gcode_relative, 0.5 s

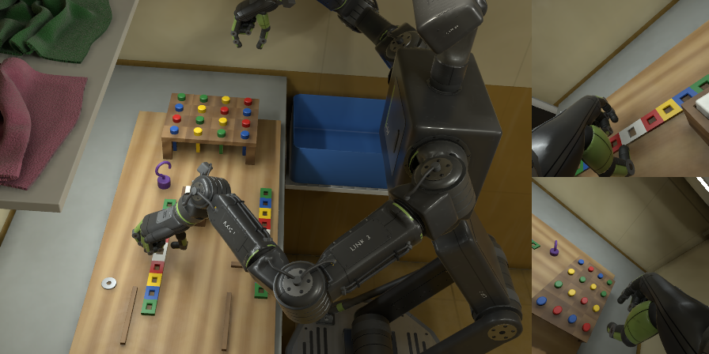R 420 -354 279, 0 0 -100, 100 0 0, 21, tips 15 21 125, 15 72 125, 6 43 74, -10 40 66, -21 39 59. L 581 136 44, 2 0 -100, -100 -1 -2, 26, tips 16 -19 106, 16 -75 108, 6 -44 74, -10 -40 66, -21 -39 60. Base. Camera 388 1103 1161, -2 -74 -67, -100 -3 6

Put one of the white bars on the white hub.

T1 G91 G1 X0.2 Y0.5 Z-0.3
T2 G91 G1 X1.4 Y1.4 Z-9.3 A0.1 B0.0 C-0.5 S25.6
